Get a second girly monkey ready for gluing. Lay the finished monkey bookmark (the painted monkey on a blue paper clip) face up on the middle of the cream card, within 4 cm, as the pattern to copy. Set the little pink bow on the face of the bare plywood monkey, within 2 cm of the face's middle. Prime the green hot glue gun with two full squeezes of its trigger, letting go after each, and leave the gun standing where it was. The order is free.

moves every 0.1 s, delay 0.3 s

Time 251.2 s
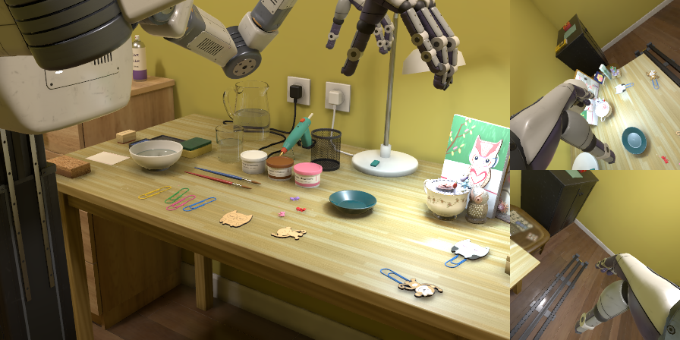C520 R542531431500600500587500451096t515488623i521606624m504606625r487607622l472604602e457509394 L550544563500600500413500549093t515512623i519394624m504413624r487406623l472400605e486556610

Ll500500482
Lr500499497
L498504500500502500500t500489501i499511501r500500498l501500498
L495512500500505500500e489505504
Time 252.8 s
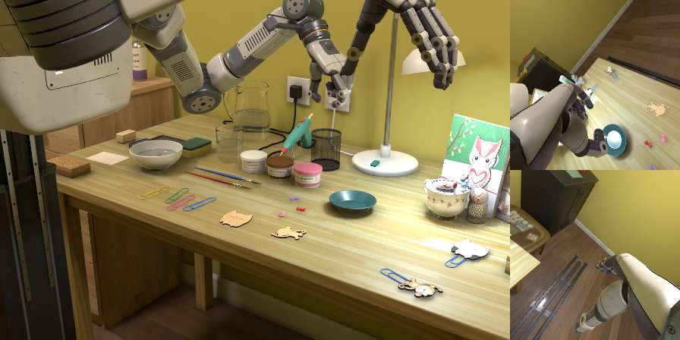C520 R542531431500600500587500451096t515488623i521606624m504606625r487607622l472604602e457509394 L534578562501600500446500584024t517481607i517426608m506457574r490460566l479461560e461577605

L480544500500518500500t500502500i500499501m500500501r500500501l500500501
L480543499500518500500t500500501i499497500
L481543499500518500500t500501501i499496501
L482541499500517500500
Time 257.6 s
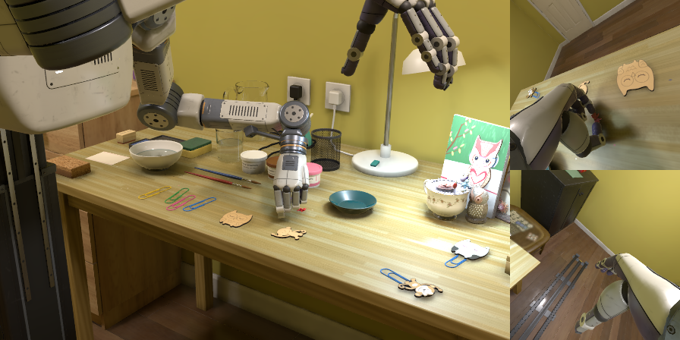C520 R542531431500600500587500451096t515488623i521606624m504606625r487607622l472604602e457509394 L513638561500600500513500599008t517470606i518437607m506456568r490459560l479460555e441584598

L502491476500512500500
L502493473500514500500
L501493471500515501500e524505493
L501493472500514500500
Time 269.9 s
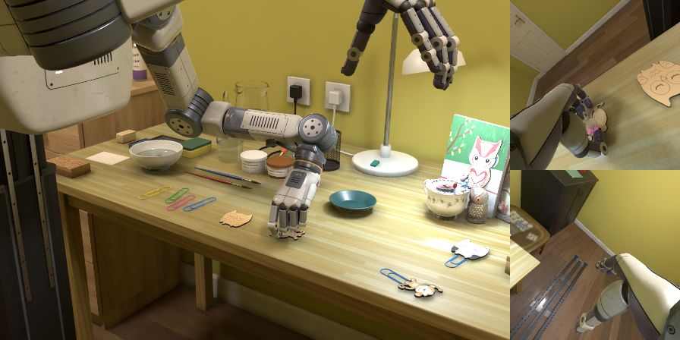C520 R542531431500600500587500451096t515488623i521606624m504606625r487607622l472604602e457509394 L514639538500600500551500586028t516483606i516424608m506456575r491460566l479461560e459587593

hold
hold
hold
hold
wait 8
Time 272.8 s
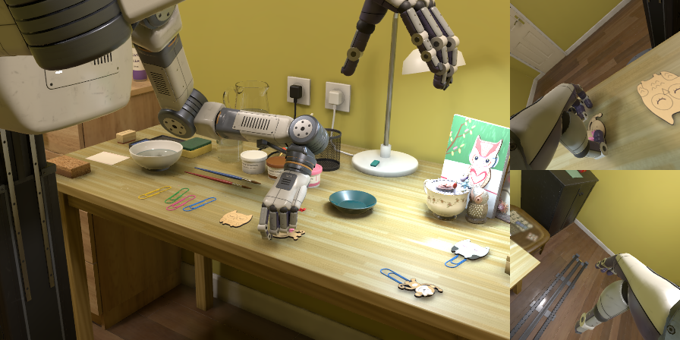C520 R542531431500600500587500451096t515488623i521606624m504606625r487607622l472604602e457509394 L509638535500600500551500586028t516483606i516424608m506456575r491460566l479461560e455587594

hold
hold
hold
hold
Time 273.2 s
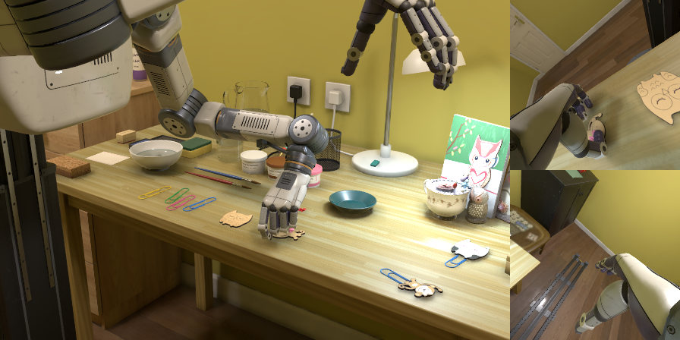C520 R542531431500600500587500451096t515488623i521606624m504606625r487607622l472604602e457509394 L509638535500600500551500586028t516483606i516424608m506456575r491460566l479461560e455587594

hold
hold
hold
hold
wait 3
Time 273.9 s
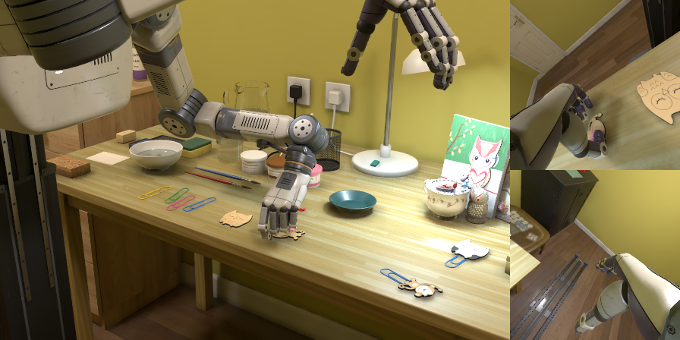C520 R542531431500600500587500451096t515488623i521606624m504606625r487607622l472604602e457509394 L509638535500600500551500586028t516483606i516424608m506456575r491460566l479461560e455587594

hold
hold
hold
hold
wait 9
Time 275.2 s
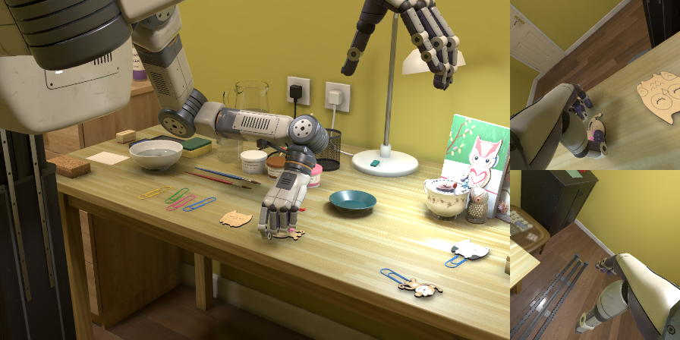C520 R542531431500600500587500451096t515488623i521606624m504606625r487607622l472604602e457509394 L509638535500600500551500586028t516483606i516424608m506456575r491460566l479461560e455587594

hold
hold
hold
hold
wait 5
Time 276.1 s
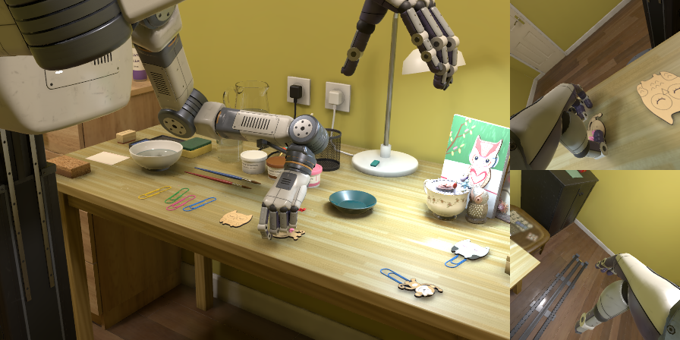C520 R542531431500600500587500451096t515488623i521606624m504606625r487607622l472604602e457509394 L509638535500600500551500586028t516483606i516424608m506456575r491460566l479461560e455587594

hold
hold
hold
hold
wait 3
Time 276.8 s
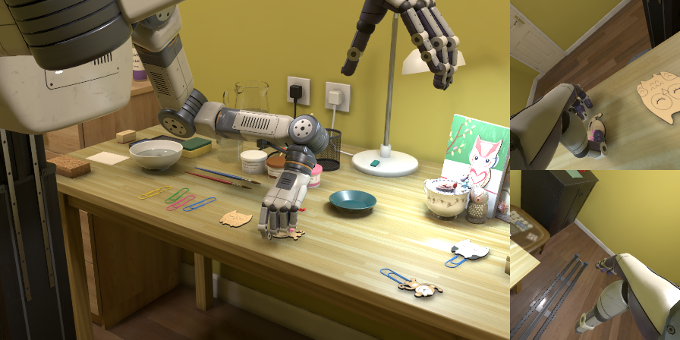C520 R542531431500600500587500451096t515488623i521606624m504606625r487607622l472604602e457509394 L509638535500600500551500586028t516483606i516424608m506456575r491460566l479461560e455587594

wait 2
L498500499e497502497
L496500498
L495501497
L496501497
L497500498
hold
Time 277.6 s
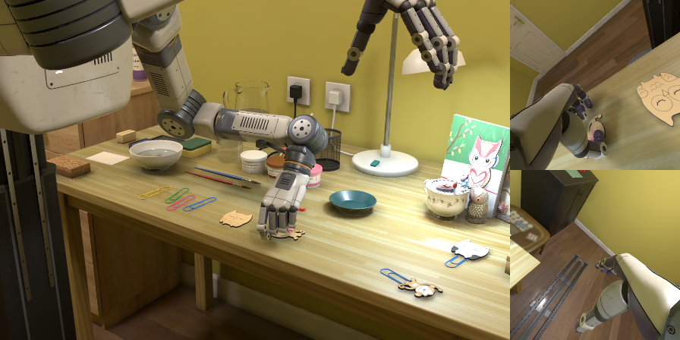C520 R542531431500600500587500451096t515488623i521606624m504606625r487607622l472604602e457509394 L508638535500600500551500586028t516483606i516424608m506456575r491460566l479461560e454588593

hold
hold
hold
hold
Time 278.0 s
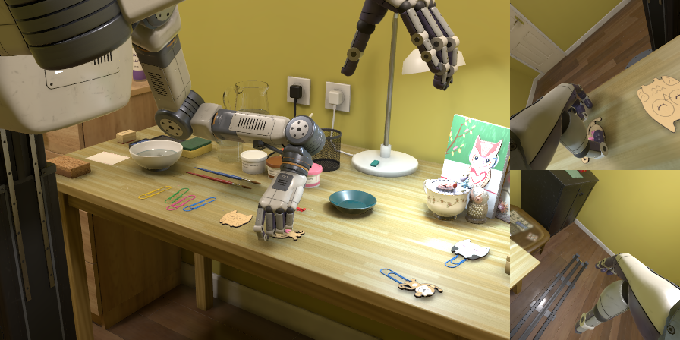C520 R542531431500600500587500451096t515488623i521606624m504606625r487607622l472604602e457509394 L507638534500600500551500586028t516483606i516424608m506456575r491460566l479461560e453588593

L499501500500500499500t500502501i500498500
L499501499
hold
hold
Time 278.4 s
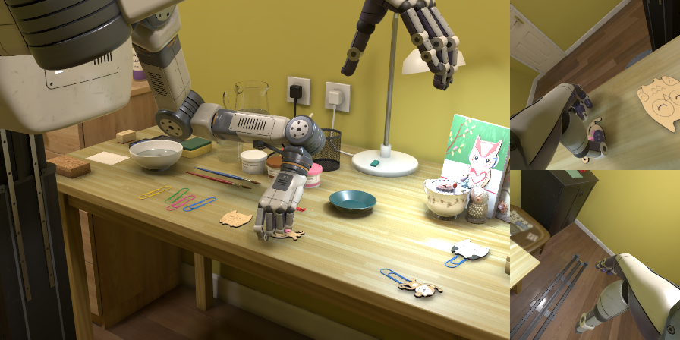C520 R542531431500600500587500451096t515488623i521606624m504606625r487607622l472604602e457509394 L507638534500600500551500586028t516483606i516424608m506456575r491460566l479461560e453588593

hold
hold
hold
hold
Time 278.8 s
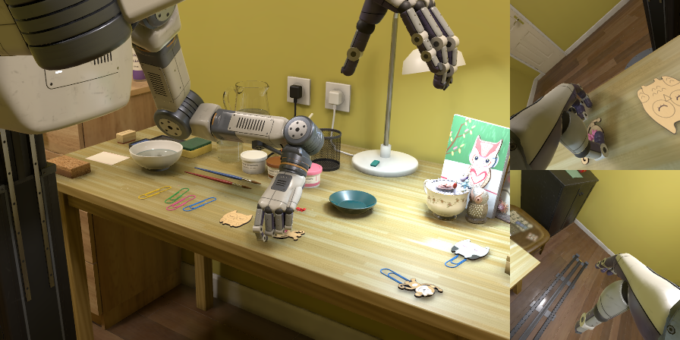C520 R542531431500600500587500451096t515488623i521606624m504606625r487607622l472604602e457509394 L507639534501600500551500586030t516484607i516422607m506456575r491460566l479461560e453588593

L499496498t499505507i499496507
L497493496
Li499496506
L499498499t499502501
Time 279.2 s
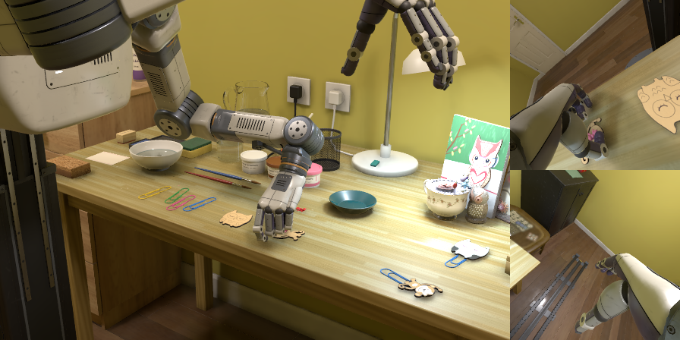C520 R542531431500600500587500451096t515488623i521606624m504606625r487607622l472604602e457509394 L507639534501600500551500586030t516484607i516422607m506456575r491460566l479461560e453588593

Lt499501500
hold
hold
hold
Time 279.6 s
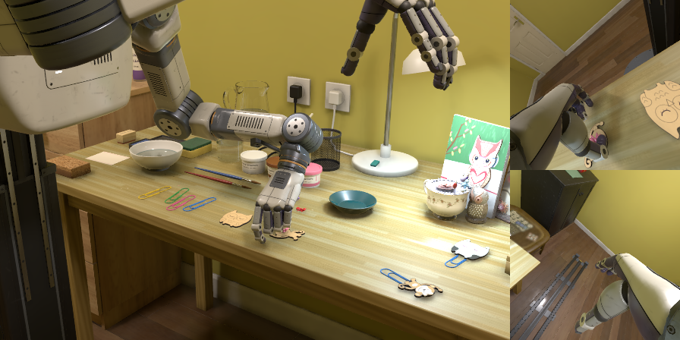C520 R542531431500600500587500451096t515488623i521606624m504606625r487607622l472604602e457509394 L506637533501600500551500586038t515489614i515417615m506456575r491460566l479461560e453588593

hold
hold
L498496497t501505508i500495509
L497492495t501505509
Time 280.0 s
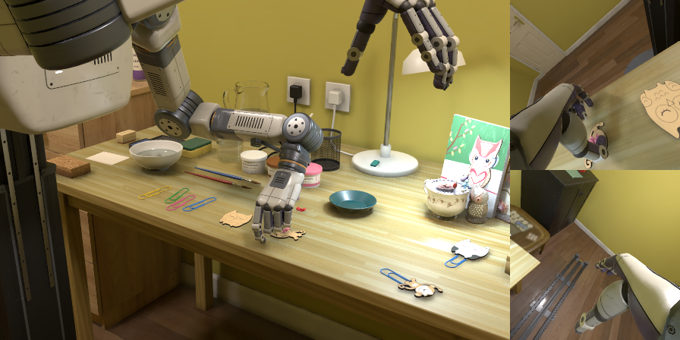C520 R542531431500600500587500451096t515488623i521606624m504606625r487607622l472604602e457509394 L506637533501600500551500586039t514490614i515417615m506456575r491460566l479461560e453588593

Lt501501507
L499497499t502498503i500499501
Lt501497501
L500500500t500501500i500499500
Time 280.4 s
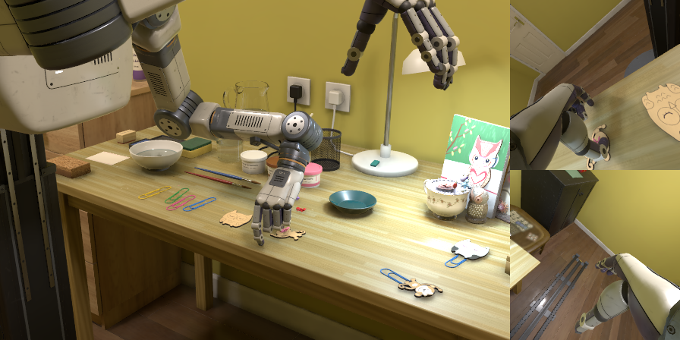C520 R542531431500600500587500451096t515488623i521606624m504606625r487607622l472604602e457509394 L506635532501600500551500586045t515494620i515412623m506456575r491460566l479461560e453588593

Lt499503500
Lt499504500
hold
hold
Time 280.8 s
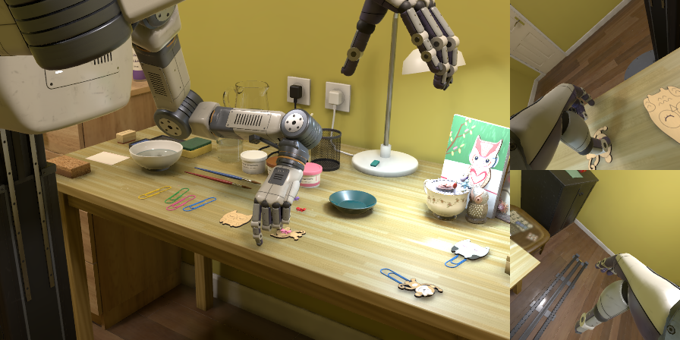C520 R542531431500600500587500451096t515488623i521606624m504606625r487607622l472604602e457509394 L505634532501600500551500586044t516492623i515411624m506456575r491460566l479461560e453588593

L500499502
L500497503
L499494504
L499491503
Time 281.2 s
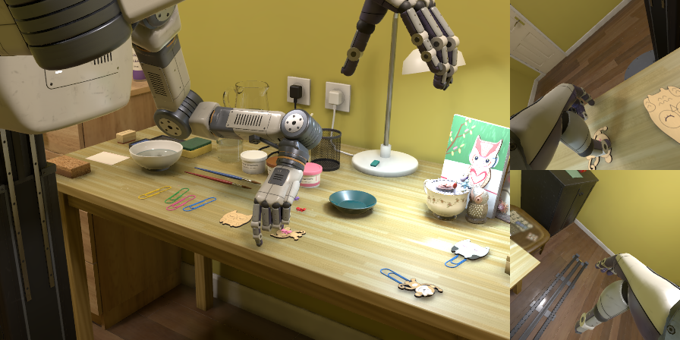C520 R542531431500600500587500451096t515488623i521606624m504606625r487607622l472604602e457509394 L505635532501600500551500586047t515496623i515410624m506456575r491460566l479461560e453588593

L500488502
L500486501
L500486501
L499487501
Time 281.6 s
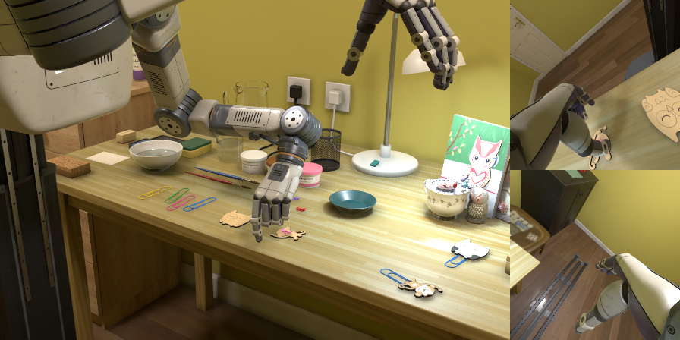C520 R542531431500600500587500451096t515488623i521606624m504606625r487607622l472604602e457509394 L505632533501600500551500586047t515496623i515410624m506456575r491460566l479461560e452587594

L499491501
hold
hold
hold
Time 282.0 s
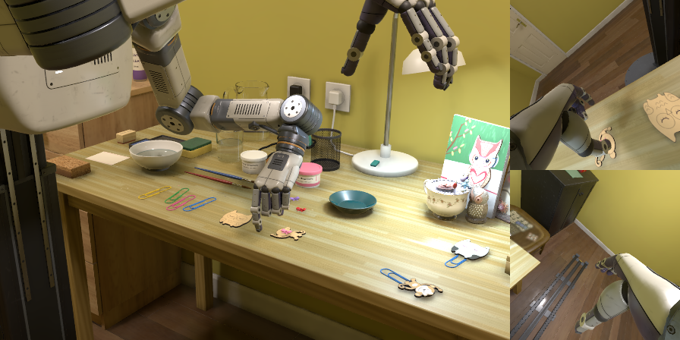C520 R542531431500600500587500451096t515488623i521606624m504606625r487607622l472604602e457509394 L505627533501600500551500586047t515496623i515410624m506456575r491460566l479461560e453586596

L504501498500501500500t500495495i500509488
L508500495t501490487i501511483
L513500491500502500500t501489489i501507493e516505490
L516500488500503500500t500491496i501505501m500500498r499499498l500500498e520506487
